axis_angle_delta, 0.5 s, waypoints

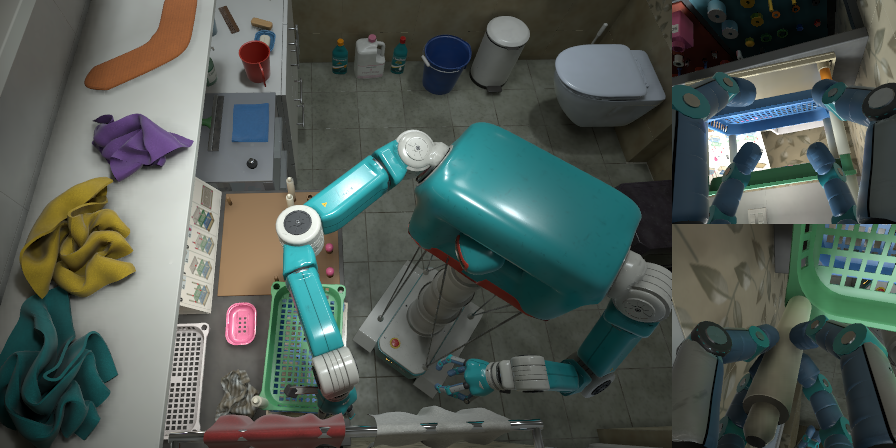R 564 -105 310, 17 15 -97, -98 13 -15, 15, tips 0 -14 122, 14 0 122, 0 15 122, -14 0 122. L 354 79 196, 37 -53 -76, 46 82 -34, 50, tips 0 32 123, 32 0 123, 0 -32 123, -32 0 123. Base. Camera 601 -95 1316, -35 -24 -91, -59 81 1

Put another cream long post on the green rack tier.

right position: 0.0 0.0 0.1; rotation: -0.30 -0.68 -0.67 0.1; gripper: 2.9; thumb: 0.0 -1.0 0.0; index: 1.0 0.0 0.1; middle: 0.0 0.9 0.0; ring: -1.0 0.0 0.0
left position: -0.1 0.0 -0.1; rotation: 0.95 0.14 -0.28 0.1; gripper: 5.0; thumb: 0.0 0.0 0.0; index: 0.0 0.0 0.0; middle: 0.0 -0.1 0.0; ring: 0.1 0.0 0.0
base: 0.0 0.0 0.0
